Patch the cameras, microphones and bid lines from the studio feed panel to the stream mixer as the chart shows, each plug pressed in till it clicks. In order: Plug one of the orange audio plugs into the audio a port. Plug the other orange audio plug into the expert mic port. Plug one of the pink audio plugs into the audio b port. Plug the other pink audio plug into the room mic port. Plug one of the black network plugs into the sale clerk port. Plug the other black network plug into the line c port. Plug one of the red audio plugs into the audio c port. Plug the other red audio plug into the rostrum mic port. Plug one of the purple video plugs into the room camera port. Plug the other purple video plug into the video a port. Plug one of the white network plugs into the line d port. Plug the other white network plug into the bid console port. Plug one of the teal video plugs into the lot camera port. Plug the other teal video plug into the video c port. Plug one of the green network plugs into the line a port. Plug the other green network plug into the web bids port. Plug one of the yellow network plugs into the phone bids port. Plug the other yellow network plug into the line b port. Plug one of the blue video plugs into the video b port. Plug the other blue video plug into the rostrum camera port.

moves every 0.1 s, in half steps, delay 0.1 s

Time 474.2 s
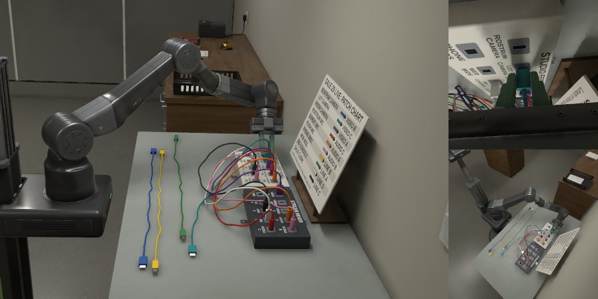C523 R544683677505579439600500508020e468599674

hold
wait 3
R498506498
R498502498502500500512
hold
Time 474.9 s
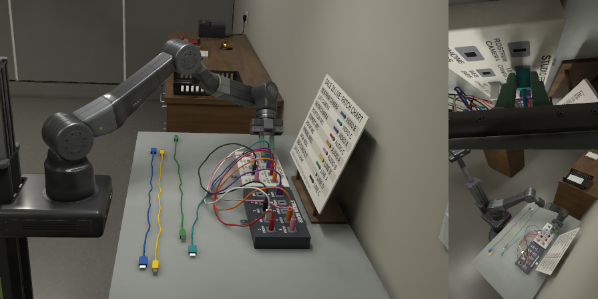C523 R544684677505579439600500508020e468599674

hold
hold
hold
R498496498
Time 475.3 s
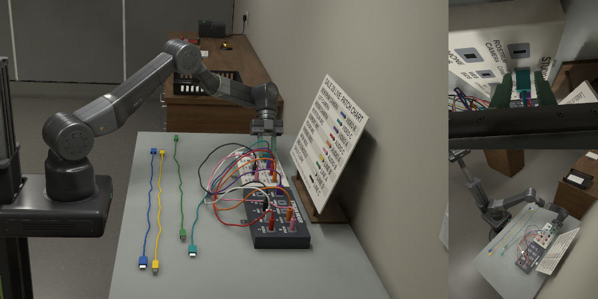C523 R545684677505579439600500508032e468599674

hold
hold
hold
R497486508
R496470518502500500500
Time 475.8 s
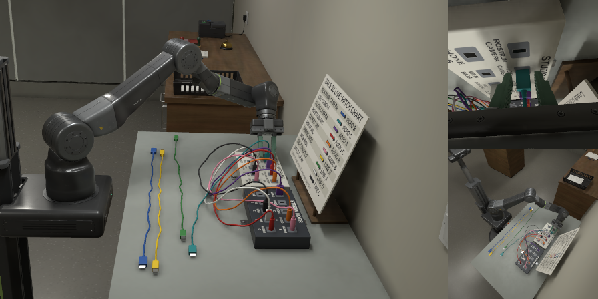C523 R545684677505579439600500508032e468599674

R496444528512500501500
R495422534526500502500
R495402534540498503500
R492398527548496504497
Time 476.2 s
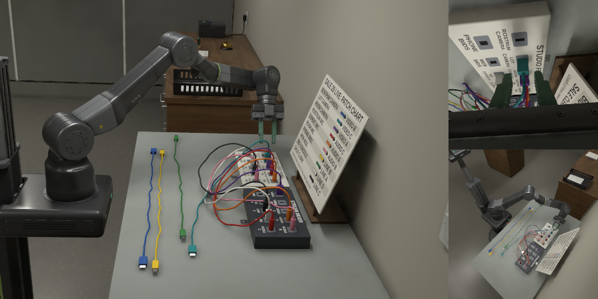C523 R544671684504587450600500509032e465594673

R487410511548486506500
R479432490544474508500
R471462461535460509500
R465484439529446511500
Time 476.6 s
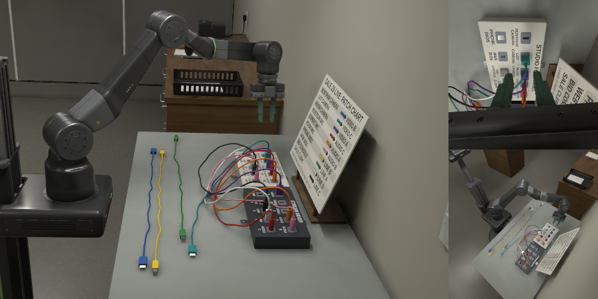C523 R541654685504598482597500523029e457576661

R458500424525438512500
R455506416521436512500
R451508414519434514500
R451508412517432517500
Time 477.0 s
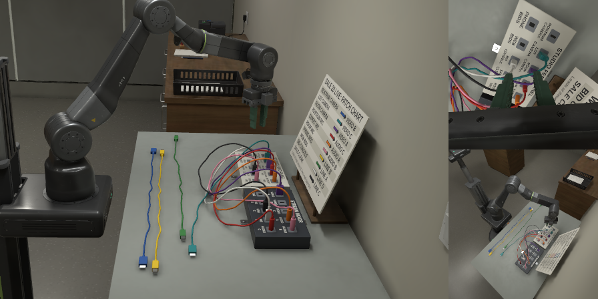C523 R532654668500600501577500564029e450563646

R451508412514432519500
R449508411512432521500
R450508409508432523500
R450508407504434524500
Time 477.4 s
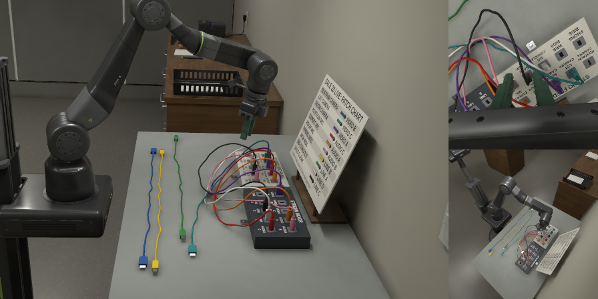C523 R521656649483598507536499593029e448559636

R450510405502434524500
R450508403500432524500
R450508401496432526500
R452508402492432525500
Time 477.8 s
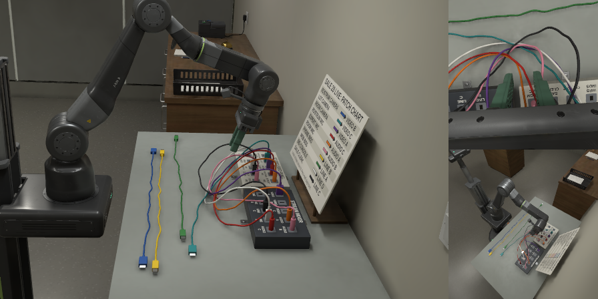C523 R511658629465594496486499599029e450559630

R454508400488432523500
R456506400486432521500
R458506400484432521500
R460506398480432518500
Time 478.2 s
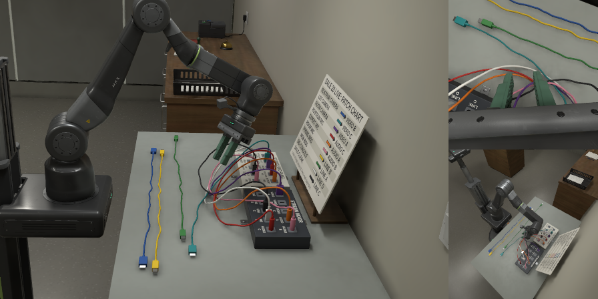C523 R501660608458586470440499580029e450558627

R462504398479430514500
R464504399479430512500
R466504399475432510500
R468506401475432506500
